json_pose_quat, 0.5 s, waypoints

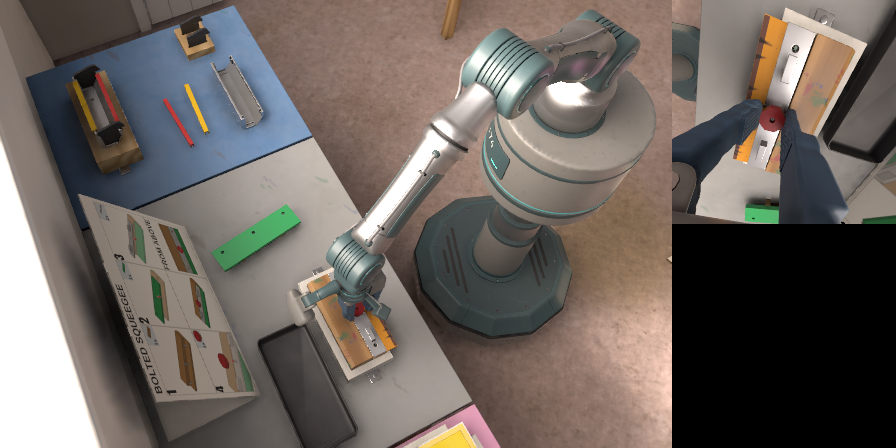R 569 392 910, 0 0 -100, 92 38 0, 28. Base. Camera 665 822 2111, -7 -46 -88, -99 12 1
{"arm": {"position": [0.569, 0.392, 0.910], "rotation": [0.000, -0.556, -0.831, -0.003], "gripper": 0.028}, "base": [0.000, 0.000, 0.000]}

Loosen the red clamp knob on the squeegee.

{"arm": {"position": [0.556, 0.402, 0.911], "rotation": [-0.002, -0.010, -1.000, -0.003], "gripper": 0.000}}
